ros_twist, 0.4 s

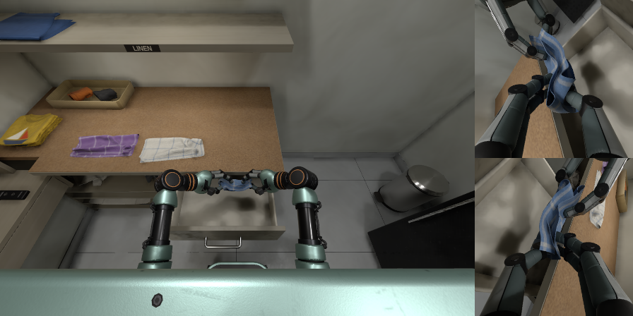R 456 -40 852, 31 68 -66, 61 39 69, 0, tips 0 -9 146, 12 6 148, -12 5 147. L 456 40 851, 31 -75 -59, -61 32 -73, 0, tips 0 9 147, 12 -7 149, -12 -5 147. Base. Head 0 55. Camera 124 0 1492, 57 0 -82, 0 -100 0

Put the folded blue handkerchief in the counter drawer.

right_twist: {linear: {x: 0.001, y: -0.008, z: -0.060}, angular: {x: -0.02, y: 0.06, z: -0.04}}
right_gripper: {position: 0.000}
right_thumb: {thumb_x: 0.000, thumb_y: 0.000, thumb_z: 0.000}
right_index: {index_x: 0.000, index_y: 0.000, index_z: 0.000}
right_middle: {middle_x: 0.000, middle_y: 0.000, middle_z: 0.000}
left_twist: {linear: {x: 0.000, y: -0.009, z: -0.061}, angular: {x: 0.00, y: 0.07, z: 0.03}}
left_gripper: {position: 0.000}
left_thumb: {thumb_x: 0.000, thumb_y: 0.000, thumb_z: 0.000}
left_index: {index_x: 0.000, index_y: 0.000, index_z: 0.000}
left_middle: {middle_x: 0.000, middle_y: 0.000, middle_z: 0.000}
cmd_vel: {linear: {x: 0.000, y: 0.000}, angular: {z: 0.000}}
head: {pan: 0.00, tilt: 0.00}
